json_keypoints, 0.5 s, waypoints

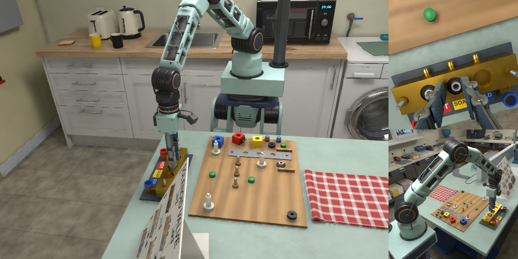R 570 -175 81, 1 0 -100, 100 5 1, 28. Base. Camera 1386 148 709, -82 -25 -51, -26 96 -5
{"arm": {"points": [569.3, -174.7, 200.8, 546.1, -176.3, 80.6, 594.3, -173.6, 80.9]}, "base": [0.0, 0.0, 0.000]}

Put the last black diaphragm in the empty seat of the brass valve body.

{"arm": {"points": [507.8, 5.1, 220.9, 487.3, 17.4, 100.8, 529.5, -7.2, 101.0]}, "base": [-0.1, -0.1, 0.000]}
